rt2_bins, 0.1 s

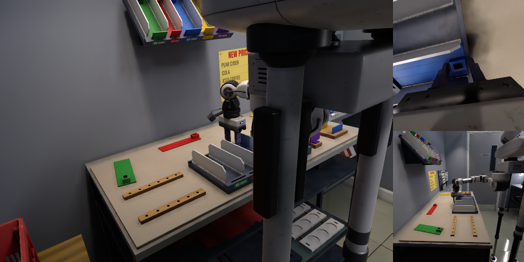R 617 -167 49, 0 0 -100, 100 0 0, 46. Base. Camera -126 440 484, 80 -48 -36, -54 -84 -9

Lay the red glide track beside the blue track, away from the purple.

0 131 129 134 128 128 124 149 128 128 128
